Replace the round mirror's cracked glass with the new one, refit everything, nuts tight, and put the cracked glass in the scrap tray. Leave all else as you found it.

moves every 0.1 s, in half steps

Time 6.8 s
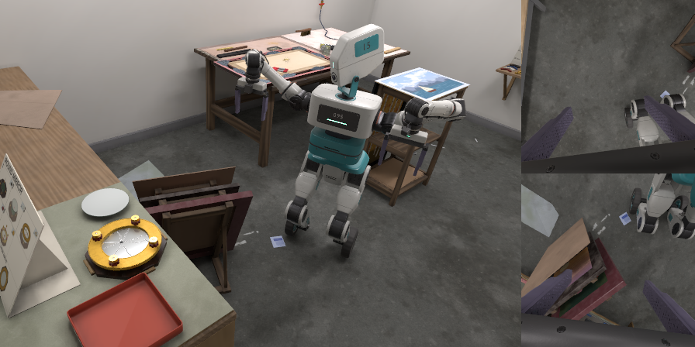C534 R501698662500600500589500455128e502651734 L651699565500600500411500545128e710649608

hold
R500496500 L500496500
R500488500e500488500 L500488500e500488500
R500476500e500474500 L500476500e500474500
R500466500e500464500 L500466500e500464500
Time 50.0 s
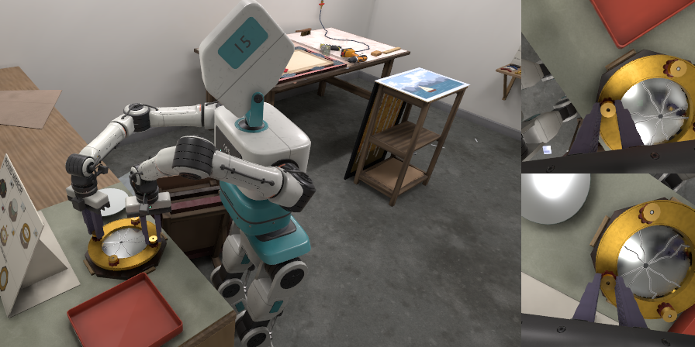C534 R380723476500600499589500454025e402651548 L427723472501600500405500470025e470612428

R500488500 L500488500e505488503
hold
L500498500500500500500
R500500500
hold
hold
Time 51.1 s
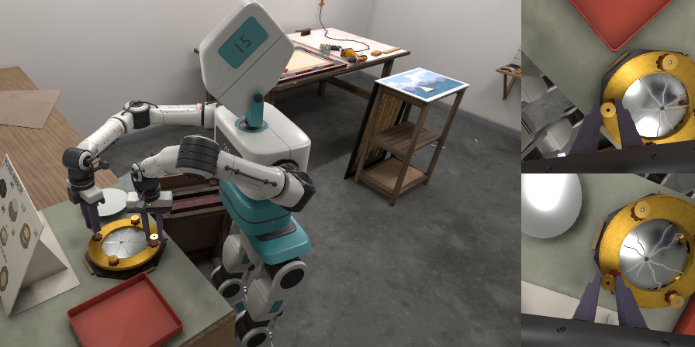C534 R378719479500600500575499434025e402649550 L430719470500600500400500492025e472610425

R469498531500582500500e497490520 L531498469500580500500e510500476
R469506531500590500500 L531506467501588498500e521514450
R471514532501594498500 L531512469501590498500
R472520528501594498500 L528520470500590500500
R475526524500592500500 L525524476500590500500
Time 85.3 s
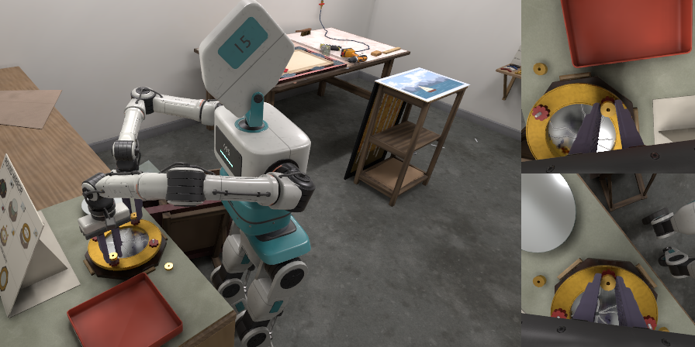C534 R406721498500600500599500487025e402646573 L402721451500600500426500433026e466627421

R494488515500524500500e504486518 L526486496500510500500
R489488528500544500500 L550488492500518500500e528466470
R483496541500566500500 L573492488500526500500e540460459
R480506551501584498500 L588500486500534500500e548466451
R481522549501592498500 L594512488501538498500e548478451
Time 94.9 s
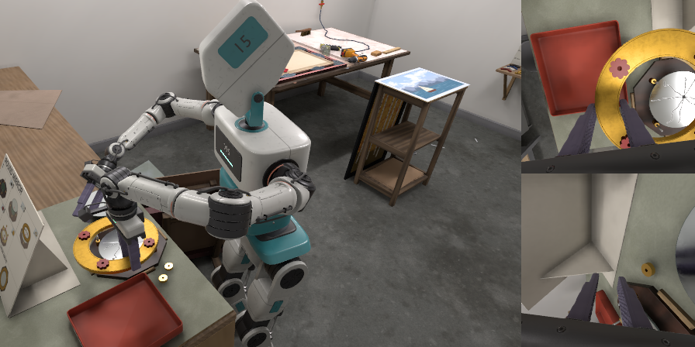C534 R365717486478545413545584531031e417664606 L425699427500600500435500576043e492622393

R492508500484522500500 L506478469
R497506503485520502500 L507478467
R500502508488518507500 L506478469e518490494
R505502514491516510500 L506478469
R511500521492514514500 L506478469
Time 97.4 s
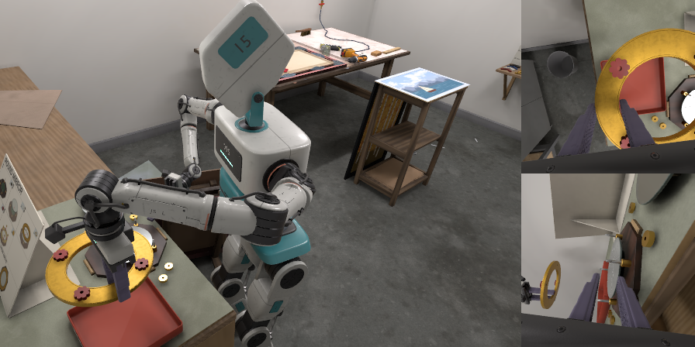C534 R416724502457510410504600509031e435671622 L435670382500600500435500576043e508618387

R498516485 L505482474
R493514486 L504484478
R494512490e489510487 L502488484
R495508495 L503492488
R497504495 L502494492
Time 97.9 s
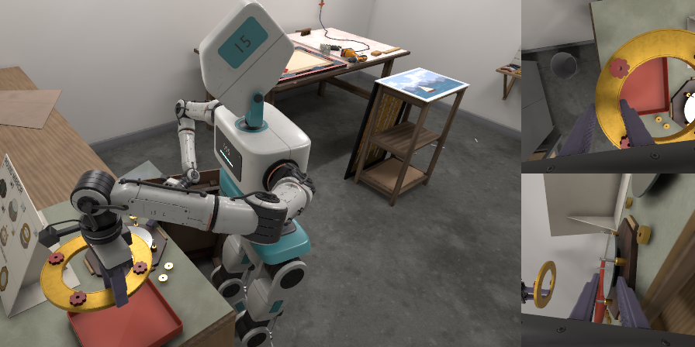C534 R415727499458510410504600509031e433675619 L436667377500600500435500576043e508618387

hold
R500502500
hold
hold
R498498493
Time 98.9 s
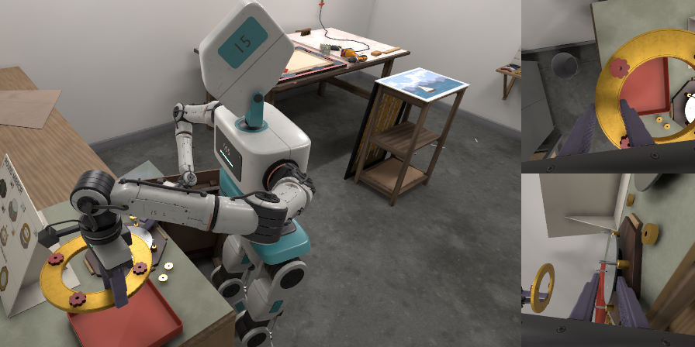C534 R413727493457510410505600508031e431678615 L436667376500600500435500576042e508618387

R492500483
R495500488
hold
R498500499
hold
R500500500500500500469
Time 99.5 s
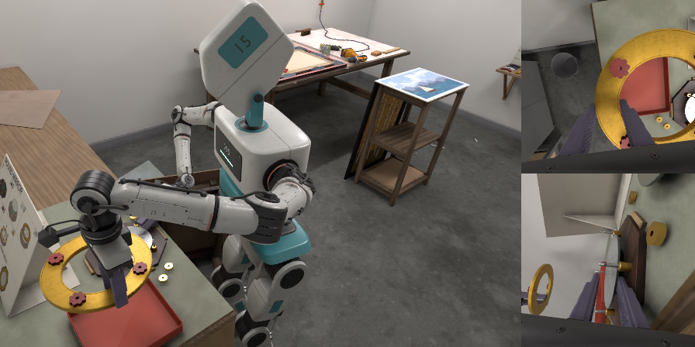C534 R411727490458510410505600509031e430680613 L436667376500600500435500576043e508618387

hold
hold
hold
hold
hold
R500496500
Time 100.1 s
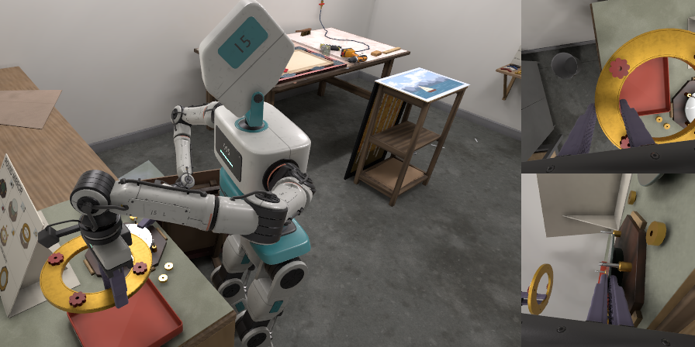C534 R412727490458510410505600509003e430680613 L436667376500600500435500576043e508618387

R500492500
R500486500
R500476500
R501464498
R500454500498500501500
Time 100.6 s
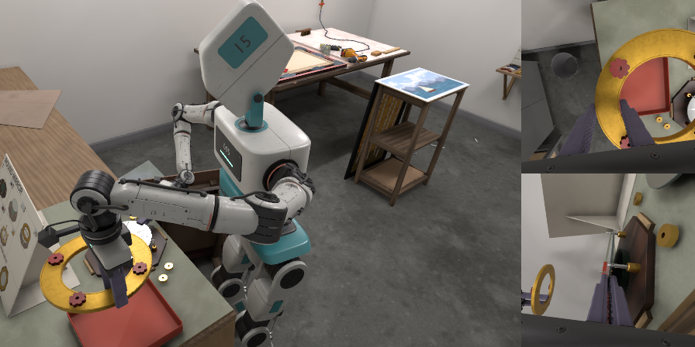C534 R412722490458511410505599510003e430677615 L436667376500600500435500576043e508618387

R504448493
R513448481
R525456461502498499500
R539464440505496497500e466522456
R551470424505494497500 Le499494502
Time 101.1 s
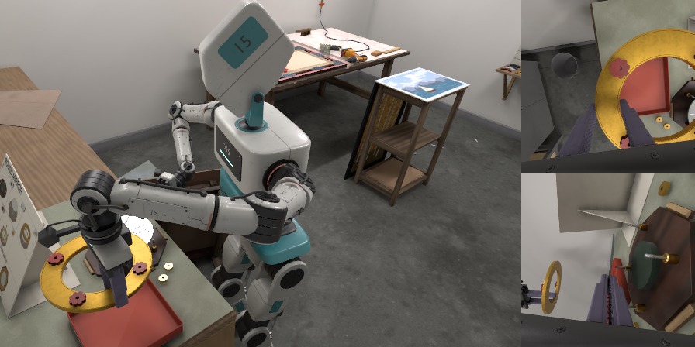C534 R417710482459514410506599513003e426677612 L436667376500600500435500576043e508618387

R555474417507494498500
R557474418509494496500
R557476418509494496500
R555476417507494498500e463526374
R550478418507494498500e470514370
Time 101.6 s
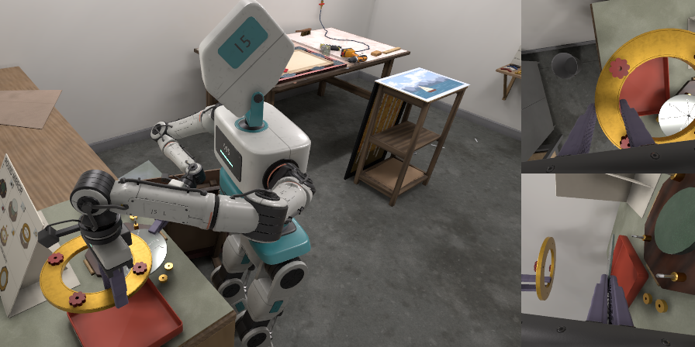C534 R431705462463524410509597522003e414687582 L436667376500600499435500576043e508617388

R538482419509494496500e480504381 L500498500502500501500
R517488420512494495500e483488398
R496494422512494495500e484472417
R479498424514494495500e486464434
R470502424514494495500
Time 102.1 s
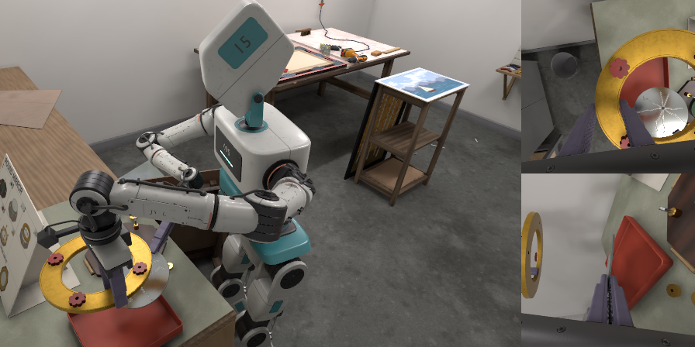C534 R436702439469537412512593535003e408682555 L436667376500600500435500576043e508617388

R468502423514494495500
R470502426514496495500
R471502428514496495500
R475502440509496496500
R480500459505498497500
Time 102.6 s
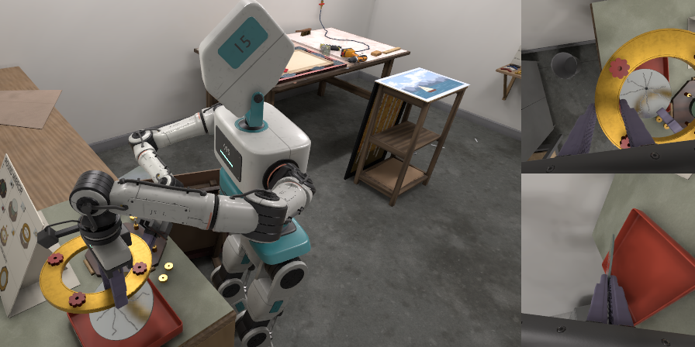C534 R428704417477553418515585551003e408671538 L436667376500600500435500576043e508617388

R487498478502500501500
hold
hold
R499498502498500499500
hold
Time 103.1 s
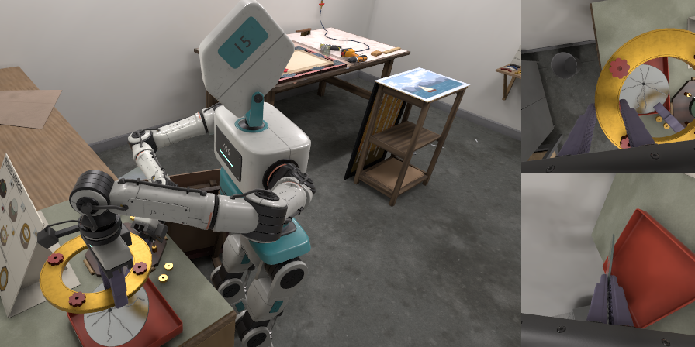C534 R426704414477554419515584552003e408670536 L436667376500600500435500576043e508617388

R500498500500500500500
hold
hold
R499504498
R497512495
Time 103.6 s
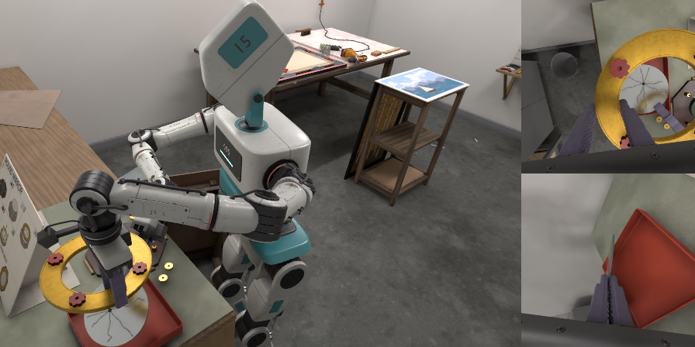C534 R426704414477555419515584552003e408670536 L436667376500600500435500576043e508617388

R496524491
R493530486
R493532486500502500500
R497530489
R498524491
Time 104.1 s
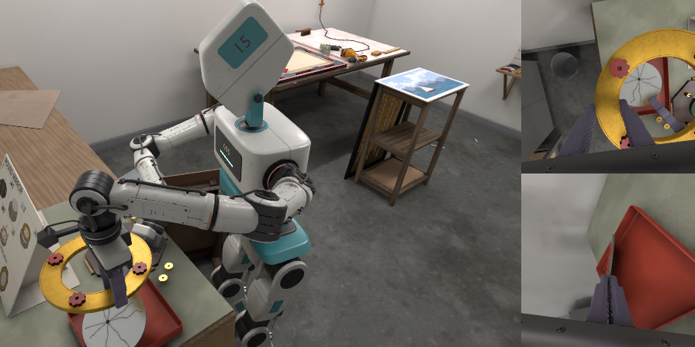C534 R425712411477555420516584553003e410674534 L436667376500600500435500576043e508617388

R497518495
R499512498
R501506496500500500533
R500502494507500498500
R498502493516500496500
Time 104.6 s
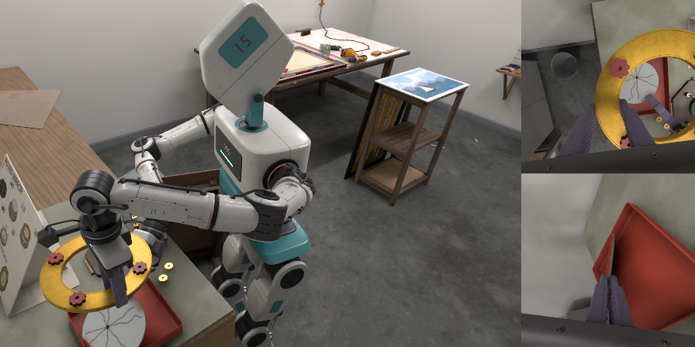C534 R425715410477556420516583553004e411674532 L436666376500600500435500576043e508617388

R498512499518500494500 L500500500
R500522506518500494500
R501528511518500494500
R504528509518500494500
R504528509518500494500
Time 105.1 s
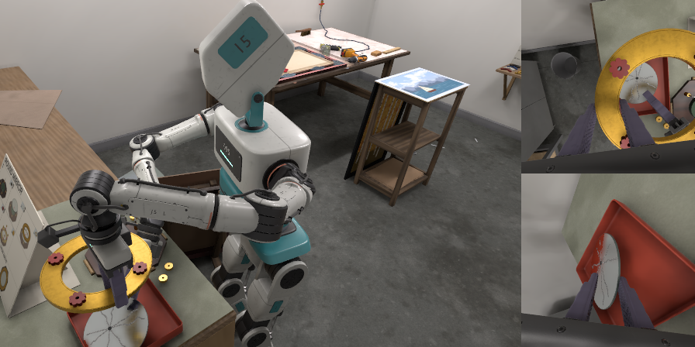C534 R424720410480570431520572567037e412669527 L436667376500600500435500576043e508617388

R504526509520500495500
R504526509520500495500
R504526509518500496500
R502524509513500497500
R502522509507500498500
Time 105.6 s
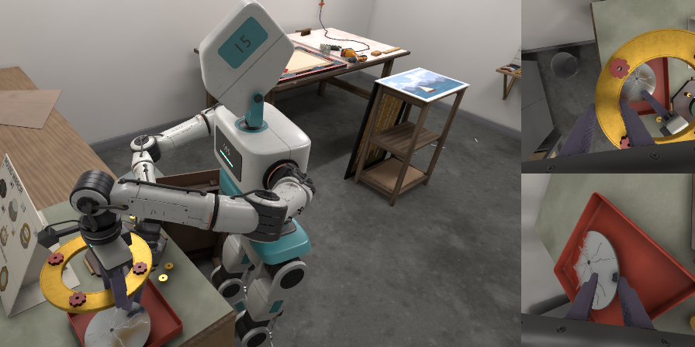C534 R425728413483581444523558578037e414668522 L436667376500600500435500576043e508617388

R502522509502500499500
R500520506
R502512507
R503504511
R503500513
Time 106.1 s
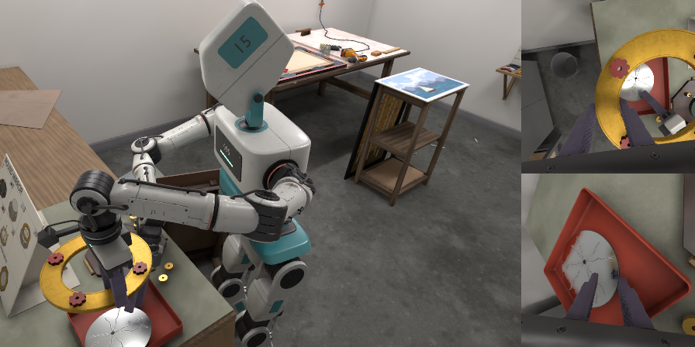C534 R426733415484583446523556579036e414670523 L436667376500600500435500576043e508617388

R503500511
R504500509
R504500509
hold
hold
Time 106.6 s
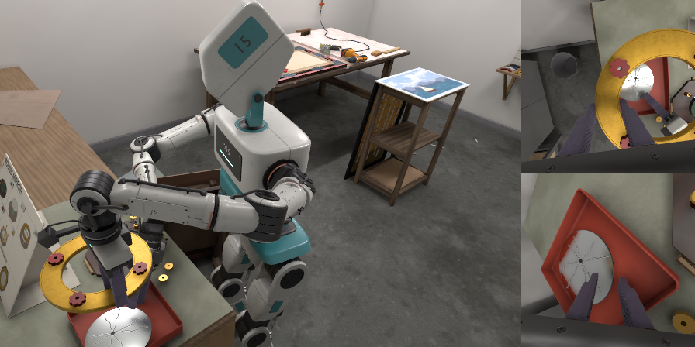C534 R427733418484583446523556579036e413670525 L436667376500600500435500576043e508617388

hold
R500492500
R500484500
R493470504499502502500e493480502
R485458510496504507500e486474513
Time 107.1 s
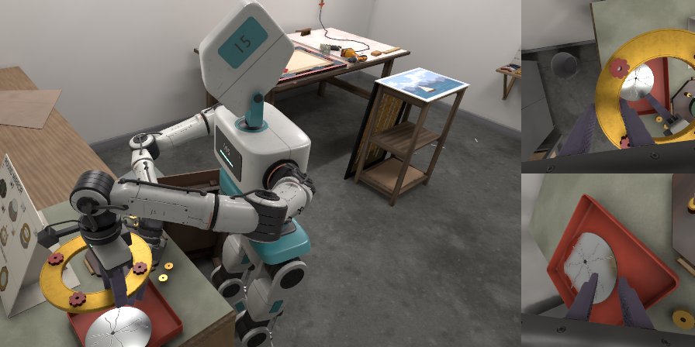C534 R426728418482582446523557579036e412668525 L436667376500600500435500576043e508617388

R465448522486508515500e479480532
R445442537478514521500e471486556
R426442555472520528500e470500575
R415446571465526532500e474518590
R417456588461528531500
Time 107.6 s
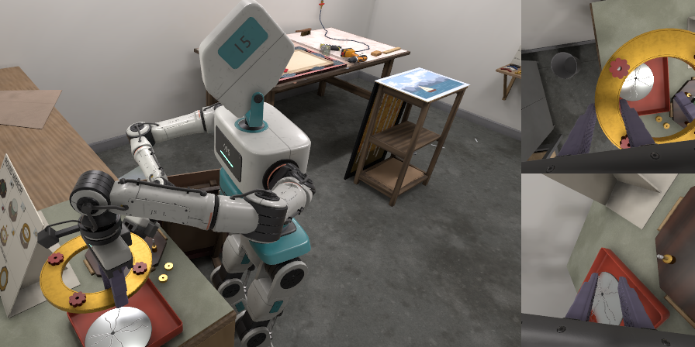C534 R407712433454558433519580557036e405666542 L436667376500600500435500576043e508617388

R424464600458528526500
R432474610457526522500
R441486621460524518500
R451496630462522517500e532540630
R458502638465520516500e542524631
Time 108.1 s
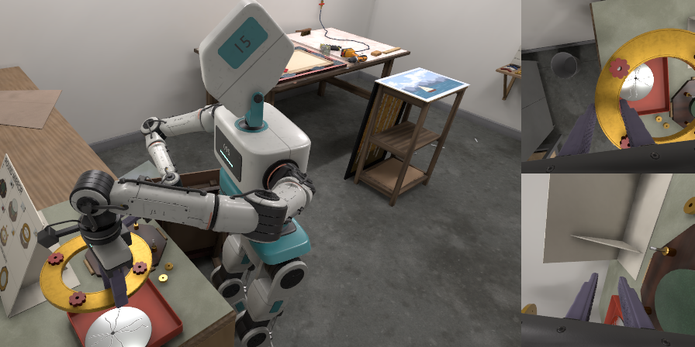C534 R391707465431521431511598519036e408678577 L436666376500600500435500576043e508617388

R465510642471514515500e552508634
R473514644478510515500e557490629
R480516646482506514500e561470622
R485518645487502511500e566454612
R489518644492498508500e569440601
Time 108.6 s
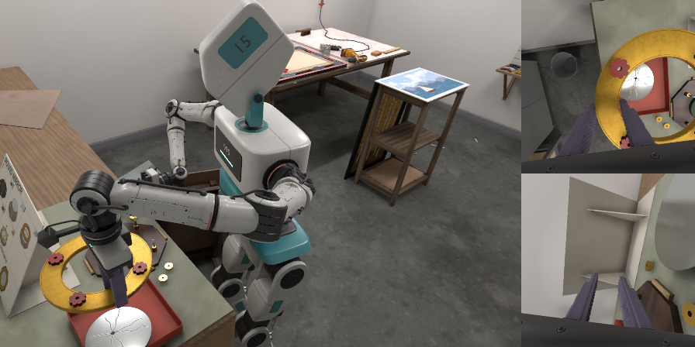C534 R385711506426501433501600500036e424673612 L436667376500600500435500576043e508617388

R493518643494494507500e570428589
R500520643499490502500
R505526638503490497500
R510532620506490493500
R511534600509490490500
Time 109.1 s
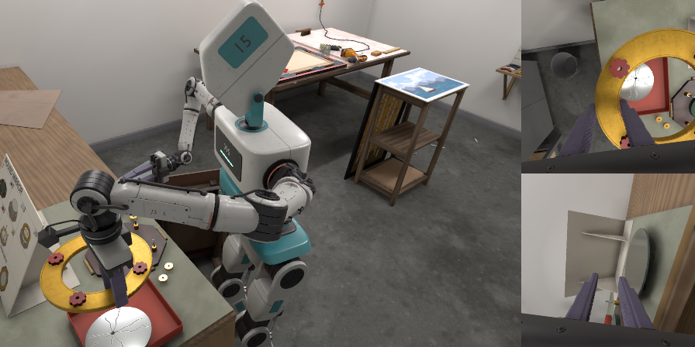C534 R386718542432504427503600503036e443654630 L436667376500600500435500576043e508617388

R508532570509492490500
R503522542508496494500
R501510519
R501502504
R500500500500500500500
hold
R498500499
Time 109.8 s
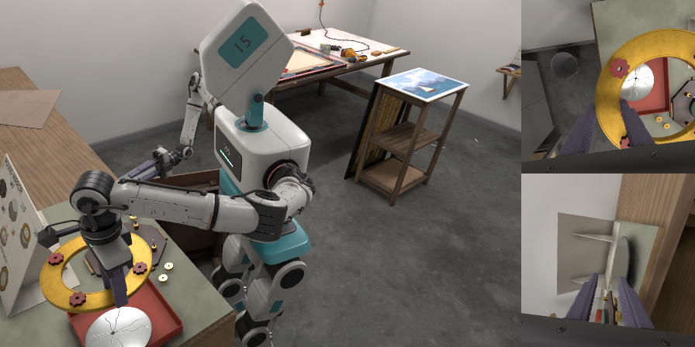C534 R387722551435510425507599508036e447649632 L436667376500600500435500576043e508617388

R497506497
R495514495
R491524494
R488530491500498500500
R487526486
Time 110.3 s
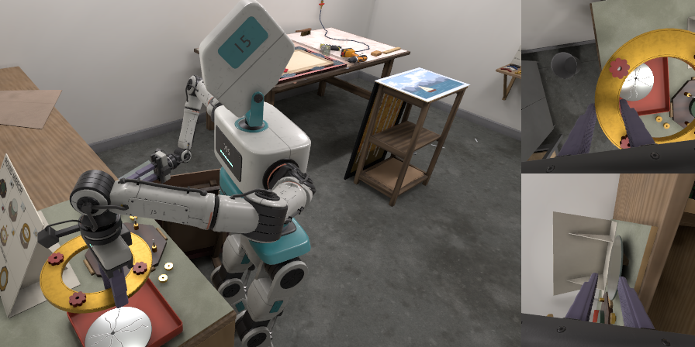C534 R385727549435510424507599508036e444653630 L436667376500600500435500576043e508617388

R486518484
R486508484
R486502484
R486500484
R488500484
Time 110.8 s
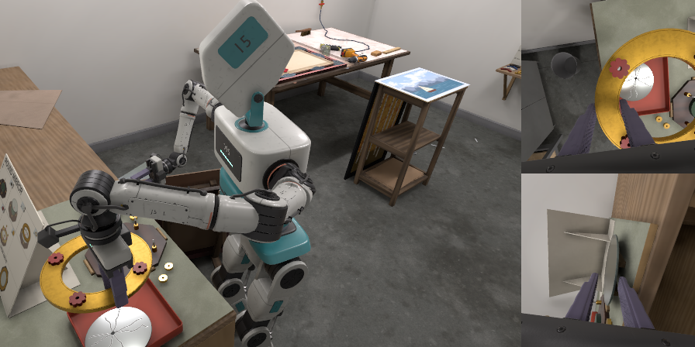C534 R381730544436510424507599508036e440657628 L436667376500600500435500576043e508617388

R490500489
R494500492
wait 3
R500500500500500500464
hold
hold
